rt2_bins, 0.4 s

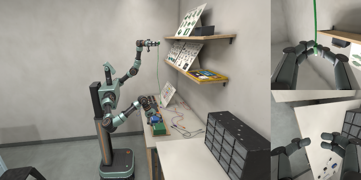R 508 -495 1129, 44 -9 -89, 90 3 44, 21, tips 0 -20 130, 12 19 131, -12 18 130. L 579 -75 1722, 69 -72 -3, 72 69 0, 3, tips 0 10 145, 12 -10 146, -12 -10 147. Base. Camera 410 -1458 1800, -5 93 -35, 100 2 -8

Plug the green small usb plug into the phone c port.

0 128 128 128 128 128 128 212 128 128 128 128 128 128 128 128 128 128 128 128 128 128 128 255 128 128 128 128 128 128 128 128 128 125 134 133
